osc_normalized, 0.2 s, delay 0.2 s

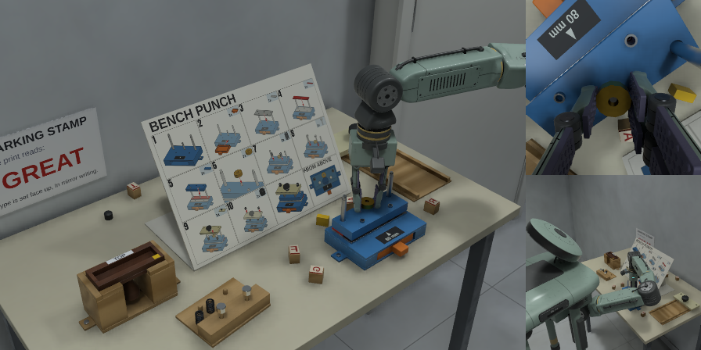R 656 8 883, 0 0 -100, 81 59 0, 27. Base. Camera 171 992 1657, 50 -66 -55, -80 -60 -1

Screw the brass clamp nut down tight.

[0.000, 0.000, 0.000, 0.001, 0.000, -0.478, 0.68, 0.000, 0.000, 0.000]
